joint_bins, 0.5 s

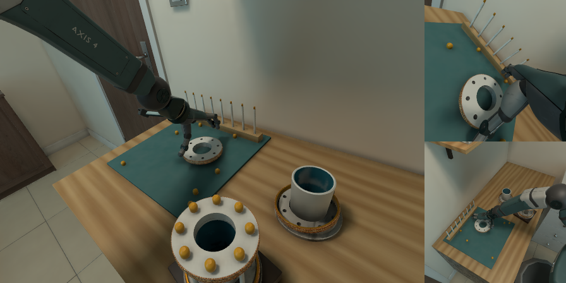R joints -10 44 99 0 -8, 668 122 51, 2 -8 -100, 96 28 0, 96, tips 15 -36 106, 21 130 107, 4 130 109. Torso joints 619. Base. Camera 403 -362 425, 44 70 -57, 79 -61 -13

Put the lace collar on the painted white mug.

128 129 128 126 126 255 128 130 130 128 126 129 128 126 130 128 128 128 128
